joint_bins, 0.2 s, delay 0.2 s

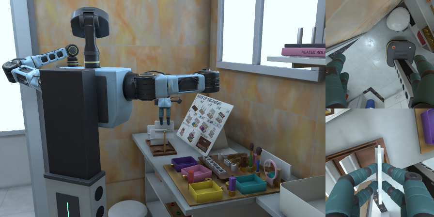R joints 93 55 -96 119 -90 87 48, 408 -184 176, -1 -1 -100, -96 -29 1, 0, tips 19 -8 130, 19 8 131, -19 8 131, -19 -8 131. L joints 147 82 -121 122 109 -107 131, 353 336 328, 0 0 -100, 0 -100 0, 112, tips 19 66 131, 19 -66 131, -19 -66 131, -19 66 131. Torso joints 741. Base. Camera -952 -696 568, 91 35 -21, 36 -93 -1

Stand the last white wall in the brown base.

128 127 123 127 126 123 121 0 128 128 128 128 128 128 128 128 128 128 128 128 128 128 128 128 128 128 128 255 128 128 128 128 128 128 128 128 128 128 128 128 128 128 128 128
